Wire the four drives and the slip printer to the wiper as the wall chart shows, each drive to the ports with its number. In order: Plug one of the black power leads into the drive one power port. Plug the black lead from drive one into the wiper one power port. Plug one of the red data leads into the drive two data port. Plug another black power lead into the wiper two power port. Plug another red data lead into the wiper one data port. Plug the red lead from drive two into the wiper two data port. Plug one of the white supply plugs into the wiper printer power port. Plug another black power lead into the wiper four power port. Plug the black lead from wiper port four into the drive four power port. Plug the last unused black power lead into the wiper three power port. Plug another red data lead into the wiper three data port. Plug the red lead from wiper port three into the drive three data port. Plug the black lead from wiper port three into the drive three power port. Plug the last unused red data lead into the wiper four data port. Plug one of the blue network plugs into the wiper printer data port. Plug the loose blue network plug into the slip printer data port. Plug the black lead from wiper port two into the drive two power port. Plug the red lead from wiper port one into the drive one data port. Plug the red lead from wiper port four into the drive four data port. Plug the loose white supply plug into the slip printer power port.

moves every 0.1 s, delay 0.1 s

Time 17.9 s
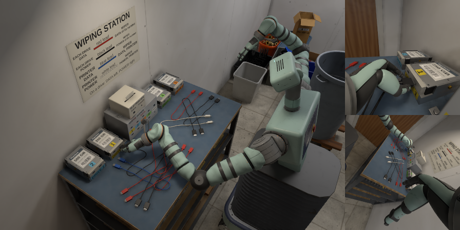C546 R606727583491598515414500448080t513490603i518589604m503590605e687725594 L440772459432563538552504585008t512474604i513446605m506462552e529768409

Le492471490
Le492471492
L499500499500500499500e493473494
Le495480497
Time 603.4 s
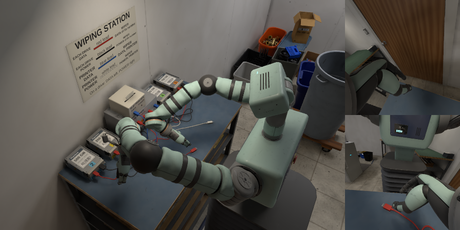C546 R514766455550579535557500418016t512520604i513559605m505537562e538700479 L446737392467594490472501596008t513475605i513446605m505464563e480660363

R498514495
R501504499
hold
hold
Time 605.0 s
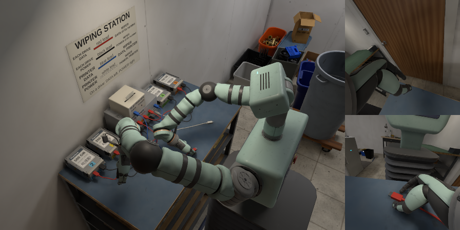C546 R523782460549580535558500419016t513519604i513559605m505537562e541708487 L446737392467594490472501596008t513475605i513446605m505464563e480660363

R502499502498503504500t500499501
R502499501498502503500
hold
hold
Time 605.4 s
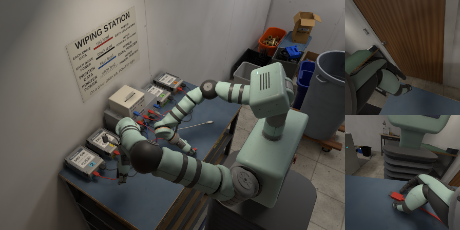C546 R523782461546583532556501417015t513520605i513559605m505537562e543707490 L446737392467594490472501596008t513475605i513446605m505464563e480660363

Rt500502500i500498500
Rt500505500i500493500
Ri500490500
Rt500506500i500496500
Rt499506499i500495500
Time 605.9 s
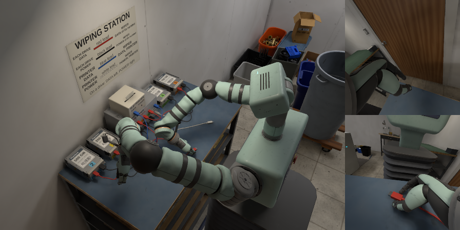C546 R523782461546583532556501417010t513521605i513553605m505536562e543707490 L446737392467594490472501596008t513475605i513446605m505464563e480660363

Rt499507499
R503500500t499504499i500498500
Rt500510497i501492497m500500499
Rt501518494i503484494m500500497
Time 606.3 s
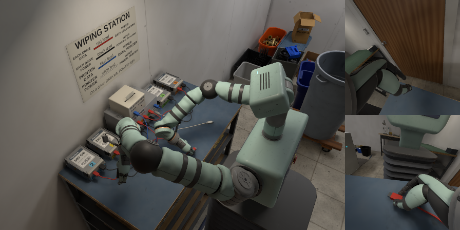C546 R523782461546583532556501417006t514524605i513551606m505536562e543708490 L446737392467594490472501596008t513475605i513446605m505464563e480660363

Rt502522492i504480491
Rt501521492m500500497
Rt501521492m500500497
hold
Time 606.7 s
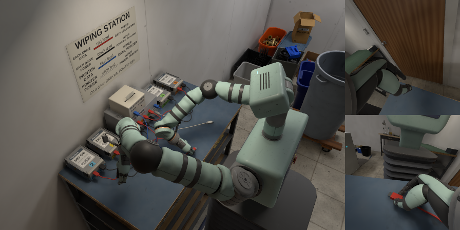C546 R523782461547583532556500417004t514527604i513549605m505537558e543708490 L446737392467594490472501596008t513475605i513446605m505464563e480660363

Rm500500497
hold
R502497500t502524490i505478489m500500497
R502484500500499500500t502528487i505474486
R502469501500497500500t502526489i505476488m500500498
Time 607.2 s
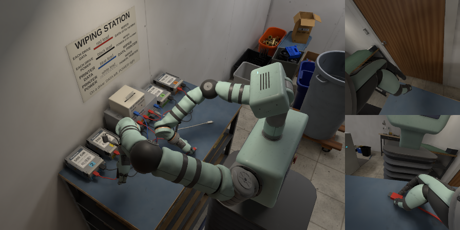C546 R523779461546583532557501418003t514527604i513549605m505537555e543705491 L446737393467594490472501596008t513475605i513446605m505464563e480660363

R501457504500489499500t502522491i504479490m500500498
R500450509500481499500t502524490i504477489m500501498
R496455521500475499500t503527488i505475487
R491466534501472499500t503528487i505474486
